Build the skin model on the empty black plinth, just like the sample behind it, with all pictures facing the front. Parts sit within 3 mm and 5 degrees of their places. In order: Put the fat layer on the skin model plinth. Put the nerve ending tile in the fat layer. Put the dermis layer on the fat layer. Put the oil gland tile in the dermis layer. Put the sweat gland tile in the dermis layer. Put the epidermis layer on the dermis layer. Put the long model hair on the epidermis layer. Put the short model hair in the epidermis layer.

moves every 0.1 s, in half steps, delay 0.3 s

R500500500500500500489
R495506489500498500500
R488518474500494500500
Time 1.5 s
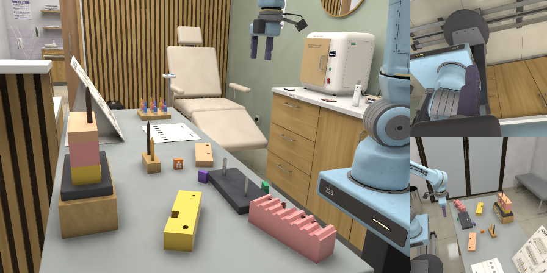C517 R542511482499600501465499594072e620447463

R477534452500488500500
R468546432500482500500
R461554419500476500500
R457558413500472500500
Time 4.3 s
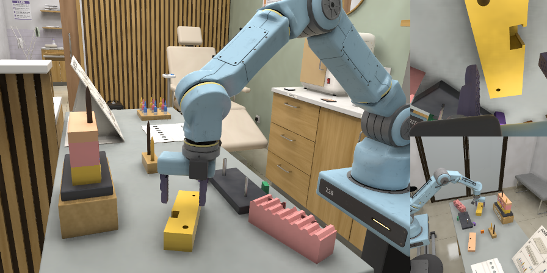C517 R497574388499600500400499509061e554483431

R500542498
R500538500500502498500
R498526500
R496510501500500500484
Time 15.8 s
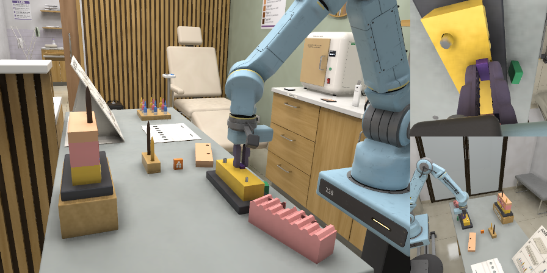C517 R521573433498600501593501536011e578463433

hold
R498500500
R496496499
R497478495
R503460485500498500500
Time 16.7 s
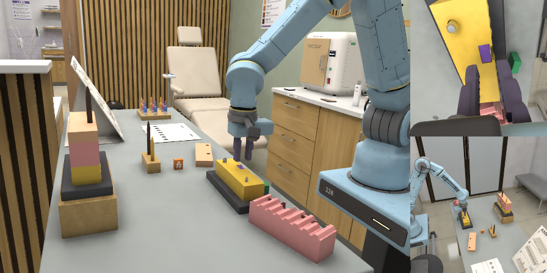C517 R521567430498600501593502537019e581461433

R530516382498478499532
R530516382498478499500
R530516388500482500500
R526514400500486500500
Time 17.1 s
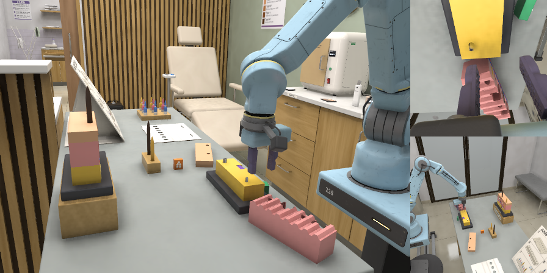C517 R527567406499600500587501550049e586462425

R521510421498488499500
R513506450
R504504474500498500500
hold
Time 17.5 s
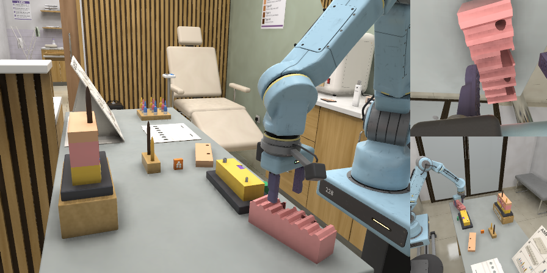C517 R533570382499600500579501561061e588466414

R500500500
hold
R500504500
R500520500
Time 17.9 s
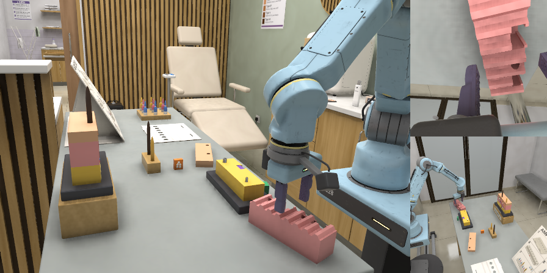C517 R535571377500600500578501562061e589468411

R500538502
R502548501
R502544501
R502530501
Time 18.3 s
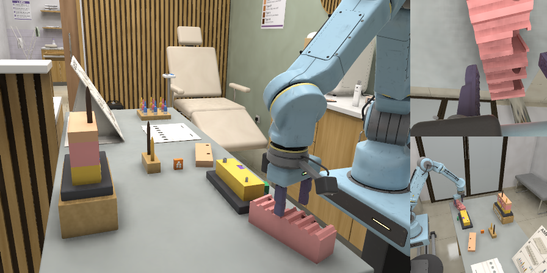C517 R535574377499600500578501562061e588469410

R503512503498500500484
hold
hold
hold
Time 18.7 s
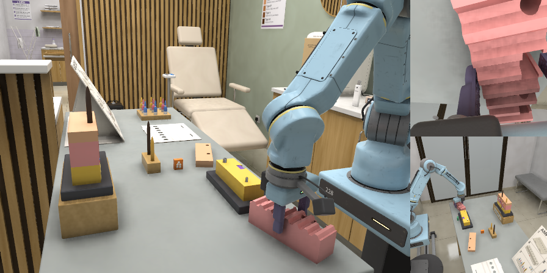C517 R535582378500600499578501562061e585472407

R500496500500500500492
R500480500
R498456500500502500500
R497426505500508500500
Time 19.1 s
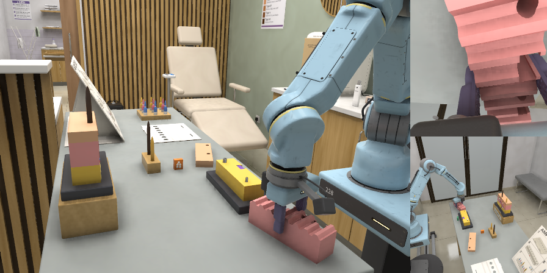C517 R535582378500600499578501562050e585472408

R493408516502512500500
R482416545500514500500
R467442578500516500500
R457470596500518500500
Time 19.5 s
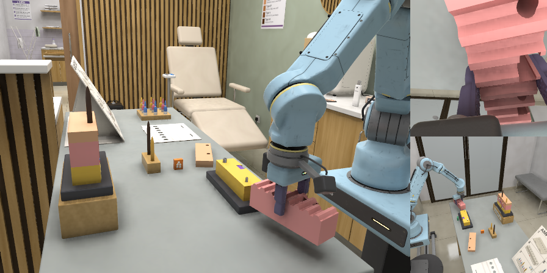C517 R535570379499600499581501559050e588468411

R456488603500518500500
R455498605500516500500
R455502605502516500500
R458504594502514500500
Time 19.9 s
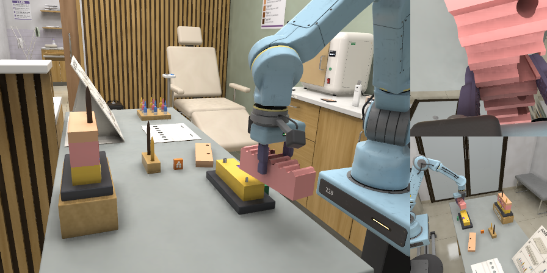C517 R527559396499600499587502549050e590462421

R462508585500512500500
R473514562500508500500
R484518537502506500500
R493512514
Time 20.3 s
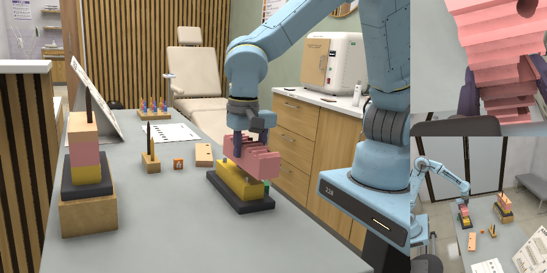C517 R518560418499600499592501539050e585461429

R499504504
hold
hold
R500502500
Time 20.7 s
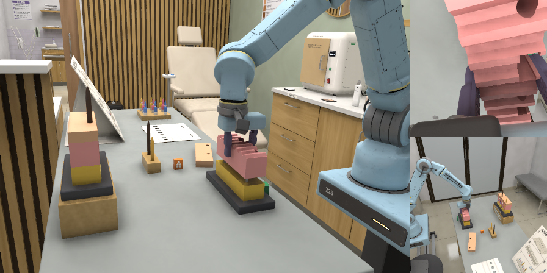C517 R514563425499600500594501535050e580463431

R500506500498500499500
R500506500
R500504500
R500506500
